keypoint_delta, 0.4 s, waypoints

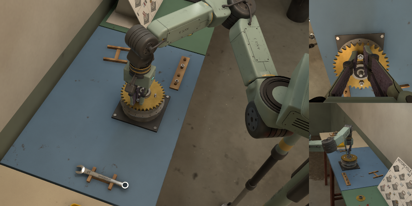R 9 794 633, 0 100 0, -93 0 36, 12. Base. Camera 903, 6 79 61, 100 -8 0

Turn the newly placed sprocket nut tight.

R502500500518500519484500482 B500500500
